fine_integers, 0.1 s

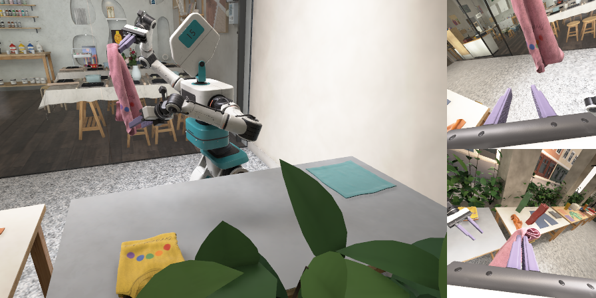R 459 -48 1377, 71 52 -47, 67 -71 22, 4. L 466 228 1086, 42 -77 -48, -91 -36 -22, 49. Base. Camera 699 1471 1478, -43 -82 -38, -89 46 0
45930,-4848,137678,-22978,-10898,-14981,390,46556,22756,108609,18933,-14800,13084,4917,0,0,0

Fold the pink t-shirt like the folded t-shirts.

46200,-4844,137572,-22992,-10877,-14950,0,46741,22753,108494,18934,-14795,13040,4917,-17,-1,66
